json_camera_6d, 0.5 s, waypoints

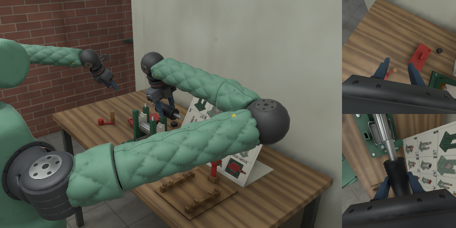R -16 -15 1301, 24 79 56, 75 -52 41, 47. L -299 -139 1667, 36 55 75, 77 27 -58, 50. Base. Camera 784, 0 -91 -42
{"right": {"position": [-0.016, -0.015, 1.301], "rotation": [-0.619, -0.324, 0.715, 0.749, -0.517, 0.414], "gripper": 0.047}, "left": {"position": [-0.299, -0.139, 1.667], "rotation": [0.523, -0.787, 0.329, 0.771, 0.272, -0.575], "gripper": 0.050}, "base": [0.000, 0.000, 0.000]}

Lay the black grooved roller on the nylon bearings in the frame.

{"right": {"position": [-0.082, -0.047, 1.395], "rotation": [-0.620, -0.326, 0.713, 0.747, -0.521, 0.412], "gripper": 0.037}, "left": {"position": [-0.299, -0.138, 1.667], "rotation": [0.523, -0.787, 0.328, 0.771, 0.272, -0.576], "gripper": 0.050}, "base": [0.000, 0.000, 0.000]}
